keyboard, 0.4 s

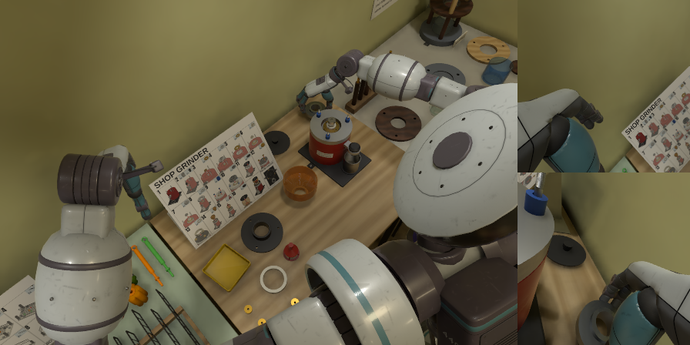R 136 1153 1024, 1 100 0, -99 1 13, 76, tips 22 9 154, 34 106 155, 8 106 155. L -342 699 412, 0 100 0, 45 0 -89, 119, tips 21 14 152, 30 -130 154, 6 -130 154. Base. Camera 1208, -7 85 53, 100 9 0

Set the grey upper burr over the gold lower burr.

R> d4 r83 s29 e1 x15
